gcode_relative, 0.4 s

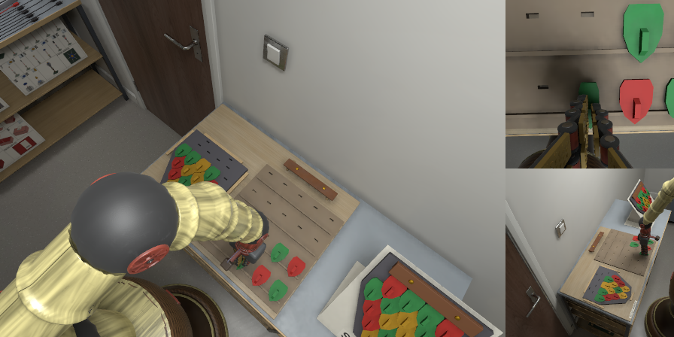R 420 -97 59, -12 -1 -99, 3 -100 0, 3. Base. Camera 284 -223 1042, 36 29 -89, 65 -76 2

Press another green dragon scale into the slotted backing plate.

G91 G1 X32.5 Y52.7 Z32.7 A0.0 B0.0 C0.0 S0.0
